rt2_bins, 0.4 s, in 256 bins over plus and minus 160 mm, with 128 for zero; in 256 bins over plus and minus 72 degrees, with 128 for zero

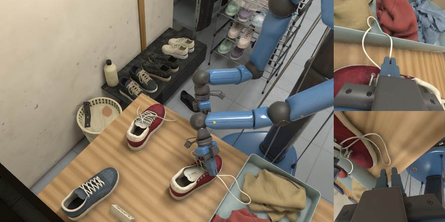R 449 -159 910, 17 50 -85, -42 -74 -52, 13. L 580 52 915, 17 75 -63, 93 8 35, 2. Base. Camera 1045 342 2039, -35 -47 -81, -82 57 2

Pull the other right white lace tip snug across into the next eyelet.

0 128 128 128 128 128 128 220 131 124 124 128 128 128 255 128 128 128
